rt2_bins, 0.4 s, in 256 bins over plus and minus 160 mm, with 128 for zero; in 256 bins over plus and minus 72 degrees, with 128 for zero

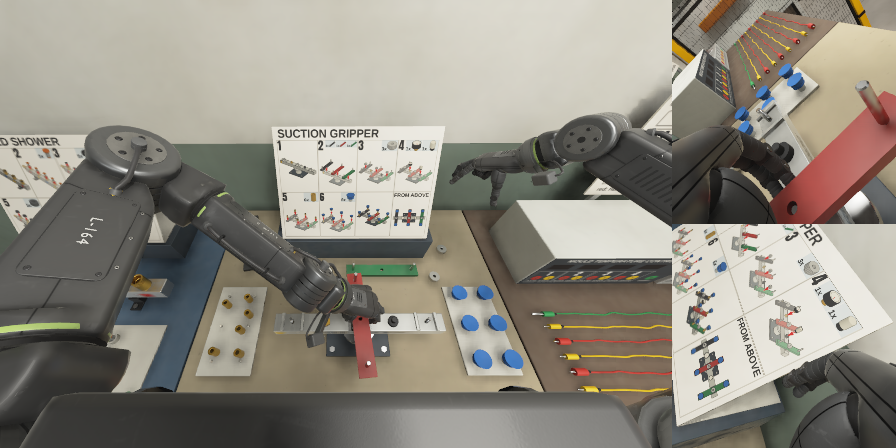R 513 -325 282, 0 0 -100, 77 64 0, 81, tips 13 -11 103, 20 89 104, 5 90 105, -9 34 56, -18 33 50. L 270 -58 123, 1 -1 -100, -3 100 -2, 30, tips 15 -17 104, 20 -60 105, 5 -59 105, -9 -36 47, -18 -35 43. Base. Head 0 52. Camera 129 -2 649, 61 0 -79, 0 -100 0

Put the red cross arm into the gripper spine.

0 128 128 128 128 128 128 0 128 128 128 128 128 128 128 128 128 128 128 128 128 128 128 128 128 121 128 128 128 207 127 127 127 128 128 128 128 128 128 128 128 128 128 128 128 128 128 128 128 128
